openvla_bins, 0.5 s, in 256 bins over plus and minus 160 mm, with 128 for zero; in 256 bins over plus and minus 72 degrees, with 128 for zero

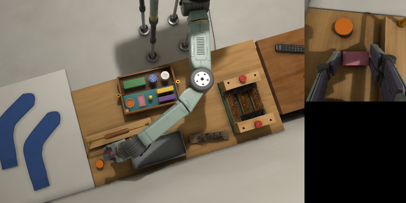R -195 246 1069, -51 31 80, -39 -92 10, 53. Base. Camera 1923, 0 -11 -99

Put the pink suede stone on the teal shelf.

128 126 107 128 128 128 85 128 128 128
